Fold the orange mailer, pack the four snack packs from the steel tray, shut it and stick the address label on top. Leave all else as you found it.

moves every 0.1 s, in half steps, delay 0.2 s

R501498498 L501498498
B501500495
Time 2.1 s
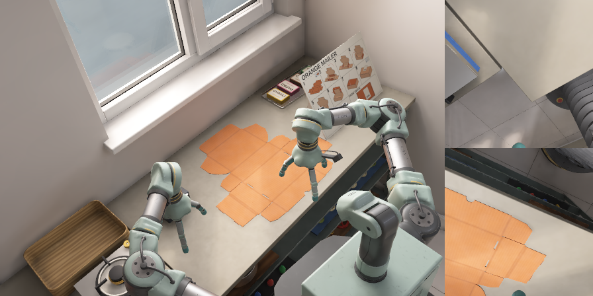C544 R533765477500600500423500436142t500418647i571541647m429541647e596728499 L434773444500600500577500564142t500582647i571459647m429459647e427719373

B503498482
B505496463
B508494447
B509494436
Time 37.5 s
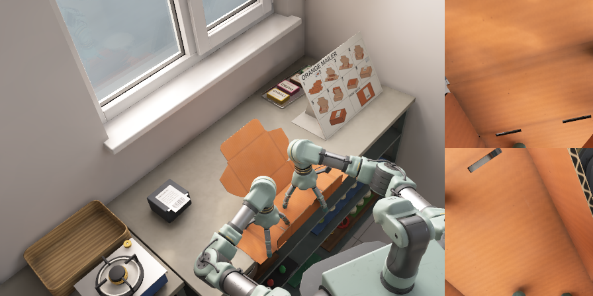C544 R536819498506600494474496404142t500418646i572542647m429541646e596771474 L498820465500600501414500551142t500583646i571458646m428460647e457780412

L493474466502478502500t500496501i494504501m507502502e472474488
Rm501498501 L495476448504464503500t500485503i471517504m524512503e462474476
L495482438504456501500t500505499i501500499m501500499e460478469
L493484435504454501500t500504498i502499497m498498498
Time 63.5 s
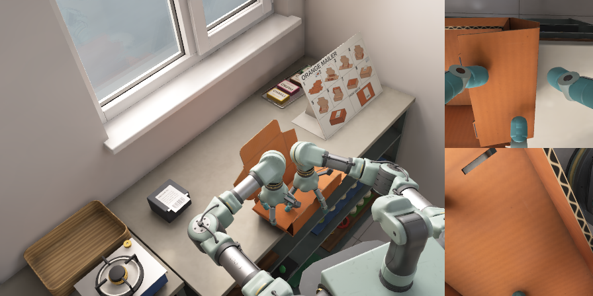C544 R537820498504600496474497403142t500417647i570540647m429541646e599773474 L507798470501600500474500404063t500539647i536480646m467481646e457752422

Rt500505501i500500499 L503498495500544500500
L503498495500544500500t500504500i504498500m496498500
L503498495500544500500t500503500i503498500
Rt500506502i500500501 L501500494500540500500m498499500
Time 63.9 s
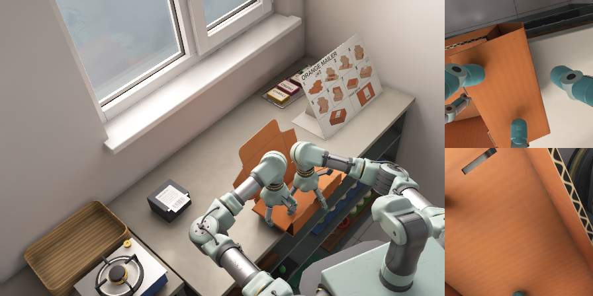C544 R537820498503600496474497403142t500417646i570541646m429541646e599773474 L507798469500600500449500414069t500542646i538478646m464479646e457755422

L501510496500528500500
L500520498
L500528500
Rt500507503 L498534500i501501501e509536498
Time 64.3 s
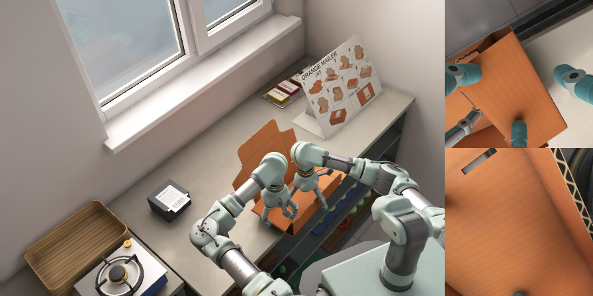C544 R537820498503600496474497403142t500417646i572542646m429541646e599773473 L507798468501600500432501427074t500544646i540476646m462478646e458757422

Rm507495503 L498542498
Ri498498501 L496548497i501504502m500501501
Rt500508503i497498501 L496554497
L496546497i501506503m500504502
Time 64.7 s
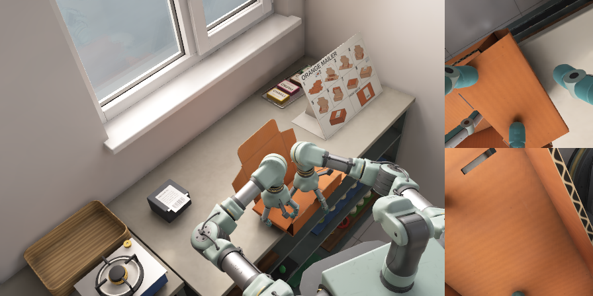C544 R537820497503600496475497403142t500417646i572541646m428541646e598773473 L508801469502600503431504428077t500544646i540472645m462475645e458762421

Ri498499501 L496536497i501505502
Rt500508503
Ri499500501 Li501504503m499501503
Rm508495503
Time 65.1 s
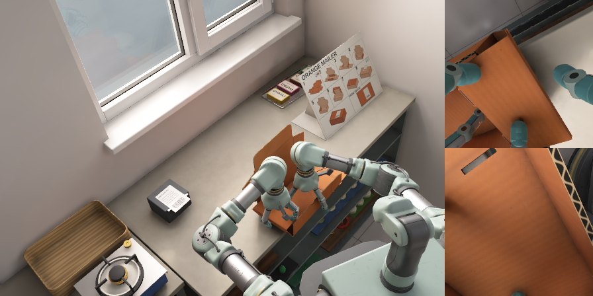C544 R537820497503600496475497403142t500417646i571540647m428541646e598773473 L508802469503600503431504428074t500544646i541476645m462479645e458763421

Lm498500503
Rm508496504
Rt500509503
L495532493t500505500i506500503m492496502
L497512495t500506500i508499503m491495502
L497490495m490495502
Rm508495503 L495478495t500505500i513498501m486493501
L494468491t500503500i512498500m489495500
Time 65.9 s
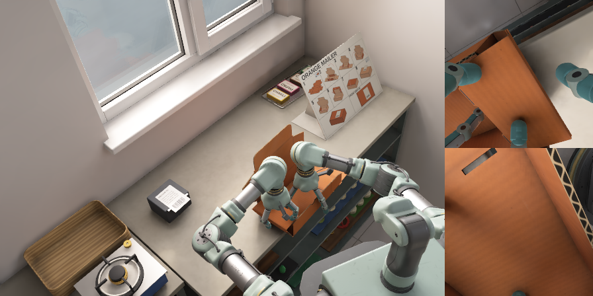C544 R537820498503600496474497403142t500417646i571541647m429541647e598773473 L508802469502600503431504427077t500548646i540475647m462478647e458762421

L490462488t500505500i510495499m495497499
L487462485502498498500t500507500i503495498e482478490
L478464479510494490500i498498498m500499499e465504470
Rm508493503 L467468473519492479500t500506500i498498499m498498499e446528446
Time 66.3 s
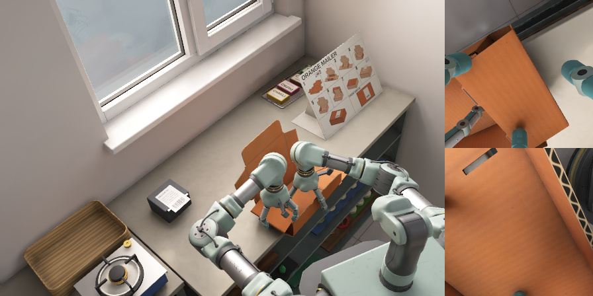C544 R537820498503600497474498403142t500418647i571541647m429542647e599773474 L506797467500600500431501427100t500554647i555472648m449471648e456755421

L460472469524490472500e436544427
Rt500507503 L455476470523490470500t500504500i502498500m497498500e439548422
L451484479511490466500t500502500e452552427
Rm508493503 L447494491500494461500t500503500i502498500m497498500
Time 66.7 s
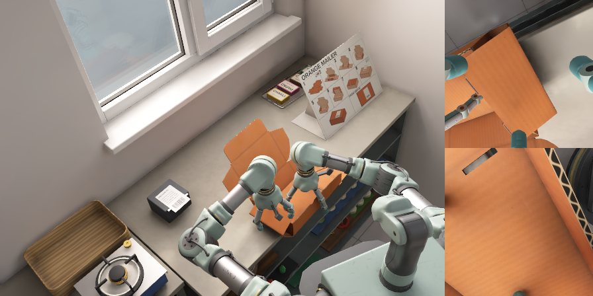C544 R537820498504600497474498403142t500418647i571541647m429542646e599773474 L502792463510599510435514425105t500561647i553470647m448470647e448759413

L443500500491496455500i502499500
L442502502489498455500t500502500i502499500m498499500
L443502500489496455500
Ri499499500 L445504501489496457500t500502500i502499500m498499500
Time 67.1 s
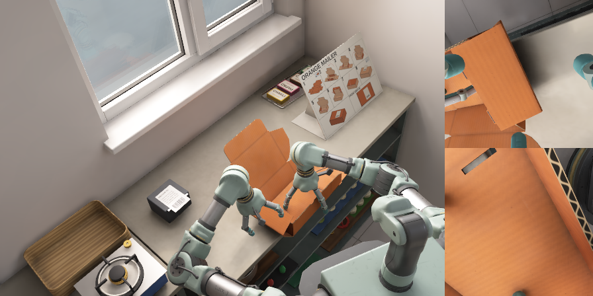C544 R537820498504600497474498403142t500417647i571541647m429541646e599773474 L494790461531594514444530423112t500564647i555468647m445468647e441767401

L448510505491496455500
Ri499500500m508493504 L449518510493498456500i502499500
L454528517497498454500t500501500
Rt500507502 L457536522499498455500t500501500m499499500
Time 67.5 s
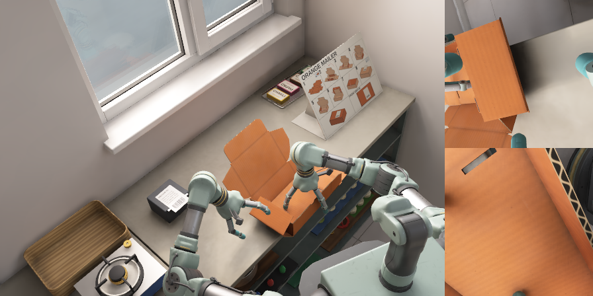C544 R537820498504600497474498403142t500417647i571540647m429541646e599773474 L484790461556583509455539420116t500566647i557467647m443467647e438771394

L460540524501496455500e525542509
L462538523501496457500
L476526515502498472500
hold
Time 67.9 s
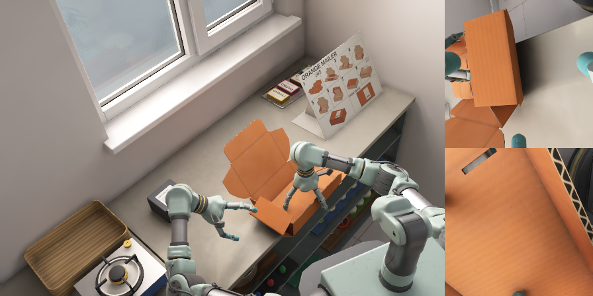C544 R537820498504600497474498403142t500417646i571541646m429541646e599773474 L475796465578561509470550419118t500567647i558467647m442466647e441779393

Ri499501500
Rm508492504
hold
Ri499500501 L503502505500498498500
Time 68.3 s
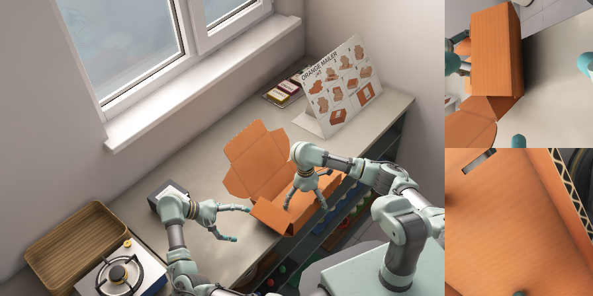C544 R537820498504600497474498403142t500417646i571541646m429541646e599773474 L473799466584554510476553419118t500567647i558467647m442466647e442780394

L511514525502496492500
L523528546503494486500
L535534558503494484500
Ri498499501 L543530560503494484500
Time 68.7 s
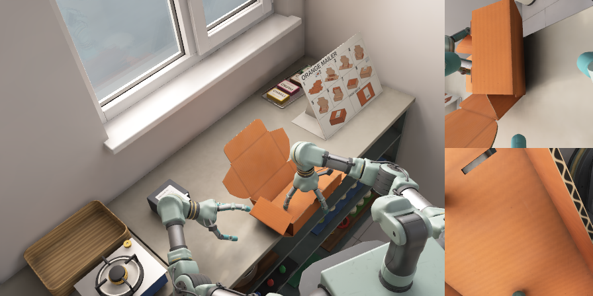C544 R537820498503600496474497403142t500417646i572542646m429541646e599773474 L474800468585551512478554419118t500567647i558467647m442466647e443781394

Ri497498501 L551520558502494488500
L559510551502496492500t500499500
L565506530502494498500t500493501i493504501m507504501
Rt500508503i499499501 L568502506502492502500t500496500i497502500m502502500
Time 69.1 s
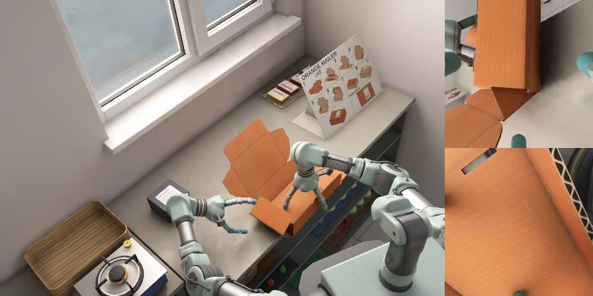C544 R537820498503600496474497403142t500417646i571541646m429541646e599773474 L482805479589543515486557419118t500567647i558467647m442466647e451784403

Rm508492504 L566500485501488504500t500492501i490505501m509506501
L558496477499482504500t500480499i475515498m526515498
L546496483500472502500t500468496i460523492m542524492
L534498493500462502500t500509499i510495499m494496499e508556444
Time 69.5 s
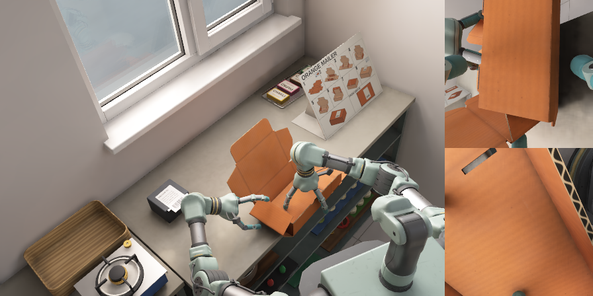C544 R537820498503600496474497403142t500417646i571541647m429541647e599773474 L494805480587545522491558419093t500555648i545474648m451472648e454792399

L528496502500456500500t500523500i525485501m482490499
Ri498500501 L528498504500456500500t500507501i513492502m496497500
Rm506490504 L521500508499462506500t500497499i503498498m500500499
Rm505490504 L518504510499468512500t500500499i502499499m500499500
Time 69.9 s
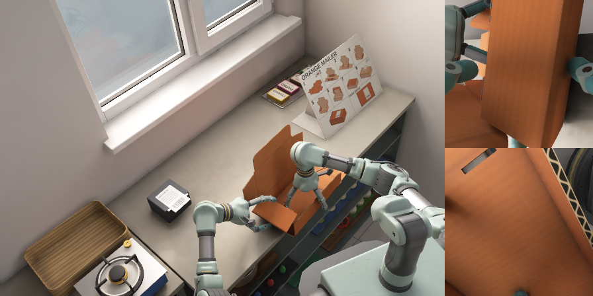C544 R537820497503600496475497403142t500418647i571540647m430542647e599773474 L499805480578546542510558419102t500560647i549472648m448470647e456802389

Rm505490503 L514506511497478524500
L510510510496486530500t500501500i501499500m500500499
Rt500507503 L506510509493490531500t500495500i495503500m504503500
Rm504490503 L502514509492490529500t500491501i491505500m508506501
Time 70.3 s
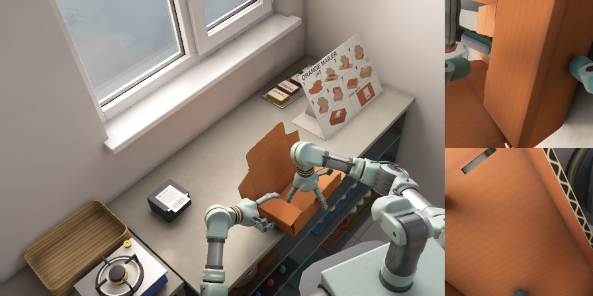C544 R537820497503600496475497403142t500418647i571541647m430542647e599773474 L501806482567553552516558420103t500560646i550471647m448469647e456804387

L497518505485486523500t500491501i492505500m508505501e500486520
Ri497500501 L491520504478480516500t500492500i494504500m507505500
Rt500507502m504490502 L488516498474472505500t500494500i496503500m506504500
L488512491476466497500t500494499i495502499m505504499
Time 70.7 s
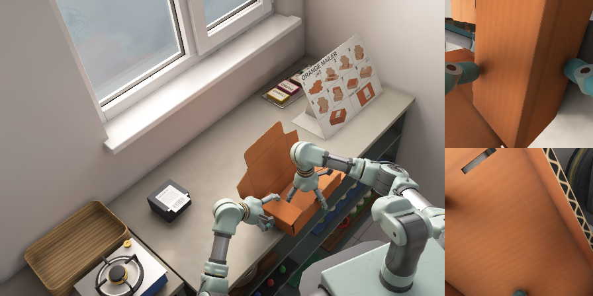C544 R537820497503600496475497403142t500418647i571541647m430541647e599773474 L501809483553566552512555417088t500554647i542476647m454473647e455801390

L495506485478464495500t500493499i493503499m506504499
Rt500506502i499500500m504490502 L508504483482466500500t500494500i492504499m506504499
L515504485484472507500
L517506487485480515500
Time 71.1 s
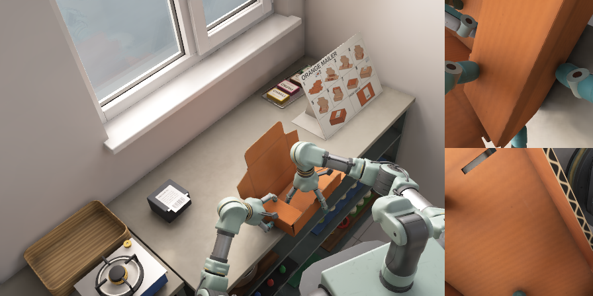C544 R537820497504600496475497403142t500417646i570541647m430541646e599773473 L499811481542574552531542415078t500545646i543476647m460476646e453798391

Rm503490503 L520506492482488519500
L521508496481494525500
L521508498478498526500
L518506500476500526500t500496500i490509499m505503500
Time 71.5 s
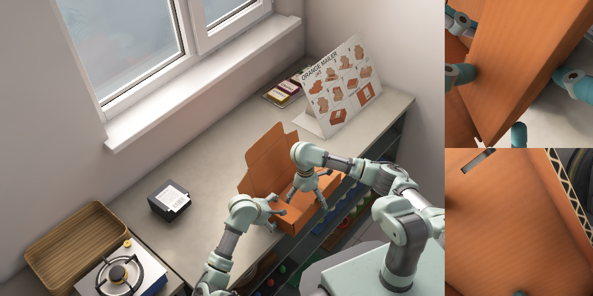C544 R537820497504600496475497403142t500417646i570541647m430541646e599773474 L501811479531581550536538415076t500543646i542473646m461478646e453796394

Rm503490503 L516506499472500525500t500495499i490509499m506503499e519456563
L514506501470500524500t500494499i492507499m507503499
Ri500500501 L513506499469498522500t500495499i493506499m506503499
L513506499469500520500t500495500i494505499m506503500
